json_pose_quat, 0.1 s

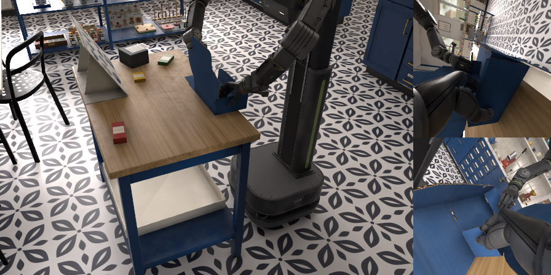R 396 -118 829, 19 12 -98, -27 96 7, 0, tips 12 36 104, 17 46 106, 4 44 105, -12 41 102, -24 42 92. L 386 103 831, 54 -15 -83, 7 99 -13, 37, tips 12 -16 104, 17 -67 105, 4 -64 105, -10 -61 102, -23 -63 91. Base. Camera 1031 1338 1651, -33 -74 -59, -91 41 0
{"right": {"position": [0.396, -0.118, 0.829], "rotation": [0.101, -0.132, 0.985, 0.048], "gripper": 0.000, "thumb": [0.012, 0.036, 0.104], "index": [0.017, 0.046, 0.106], "middle": [0.004, 0.044, 0.105], "ring": [-0.012, 0.041, 0.102], "little": [-0.024, 0.042, 0.092]}, "left": {"position": [0.386, 0.103, 0.831], "rotation": [0.283, 0.018, 0.956, -0.072], "gripper": 0.037, "thumb": [0.012, -0.016, 0.104], "index": [0.017, -0.067, 0.105], "middle": [0.004, -0.064, 0.105], "ring": [-0.010, -0.061, 0.102], "little": [-0.023, -0.063, 0.091]}, "base": [0.000, 0.000, 0.000]}

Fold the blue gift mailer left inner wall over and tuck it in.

{"right": {"position": [0.397, -0.119, 0.828], "rotation": [0.100, -0.131, 0.985, 0.048], "thumb": [0.011, 0.068, 0.084], "index": [0.016, 0.021, 0.090], "middle": [0.004, 0.037, 0.101], "ring": [-0.009, 0.033, 0.098], "little": [-0.023, 0.042, 0.092]}, "left": {"position": [0.392, 0.104, 0.814], "rotation": [0.325, -0.003, 0.946, -0.019], "gripper": 0.026, "thumb": [0.013, -0.023, 0.104], "index": [0.017, -0.063, 0.105], "middle": [0.004, -0.062, 0.105], "ring": [-0.010, -0.059, 0.102], "little": [-0.024, -0.061, 0.091]}}
